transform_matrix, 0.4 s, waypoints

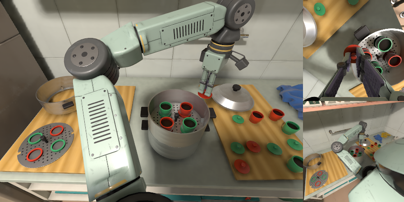R 622 -257 230, 0 0 -100, -69 73 0, 12. Base. Camera 238 -10 560, 72 -9 -69, -12 -99 0
matrix: -0.725 -0.689 0.004 0.622 -0.689 0.725 0.000 -0.257 -0.003 -0.003 -1.000 0.230; gripper: 0.012
base: 0.000 0.000 0.000

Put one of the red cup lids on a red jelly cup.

matrix: -0.725 -0.689 -0.002 0.620 -0.689 0.725 0.003 -0.198 -0.001 0.004 -1.000 0.203; gripper: 0.008
